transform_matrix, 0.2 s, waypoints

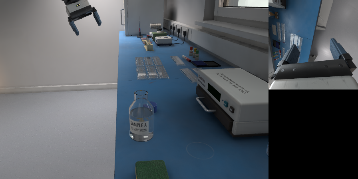R 332 812 271, 51 10 -85, -35 -88 -31, 94. Camera 1093 251 356, -62 69 -38, 75 66 -2
matrix: 0.781 -0.355 0.513 0.332 -0.463 -0.881 0.095 0.812 0.419 -0.312 -0.853 0.271; gripper: 0.094

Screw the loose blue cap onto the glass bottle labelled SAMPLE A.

matrix: 0.884 -0.327 0.333 0.357 -0.405 -0.893 0.197 0.811 0.233 -0.309 -0.922 0.271
